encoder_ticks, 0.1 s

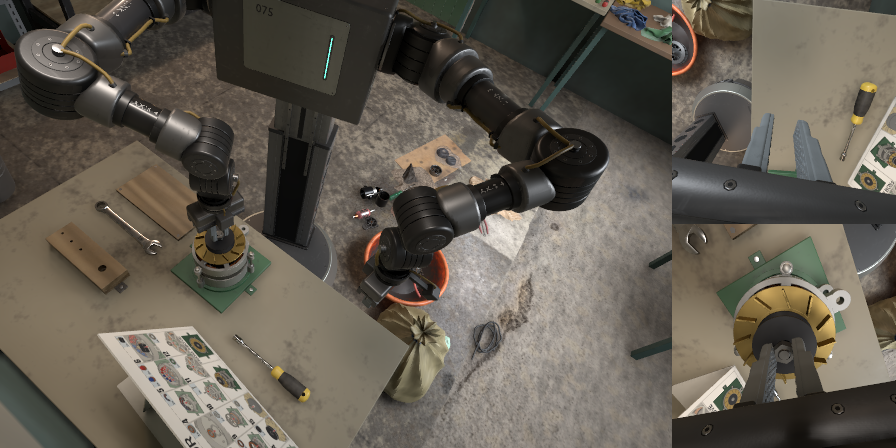R joints 91 6 -111 110 -70 -5 138, 417 -55 176, 0 -1 -100, -81 58 0, 18. L joints 102 45 -116 112 -70 2 37, 480 320 232, 0 -1 -100, 88 -48 1, 22. Torso joints 880. Base. Camera 860 194 973, -58 0 -81, -25 95 18
3087,2114,788,3297,1246,1986,3624,18,3213,2556,726,3319,1249,2068,2469,22,880,0,0,2048

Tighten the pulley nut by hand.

3087,2118,795,3305,1244,1983,3773,33,3218,2556,727,3322,1246,2072,2471,22,877,0,0,2048
